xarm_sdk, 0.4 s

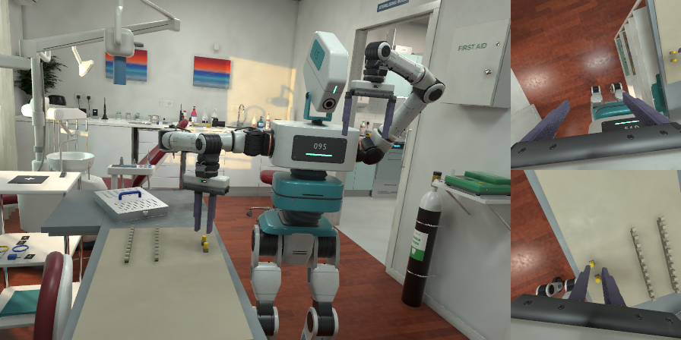R 385 -405 85, 0 -1 -100, -35 -94 1, 27. L 287 104 400, 0 0 -100, 0 -100 0, 128. Base. Camera 1389 -388 497, -97 12 -21, 11 99 9
right.set_servo_cartesian([385.4, -404.6, 85.0, 179.6, -0.2, -20.4])
right.set_gripper_position(182)
left.set_servo_cartesian([286.9, 103.6, 399.6, -180.0, 0.0, 0.0])
left.set_gripper_position(850)
base.move(0.0, 0.0, 0.0)

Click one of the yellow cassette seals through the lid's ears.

right.set_servo_cartesian([390.9, -397.7, 66.5, 179.9, -0.4, -20.4])
left.set_servo_cartesian([286.7, 103.3, 399.7, -180.0, 0.0, 0.0])
base.move(0.2, 0.0, 0.0)
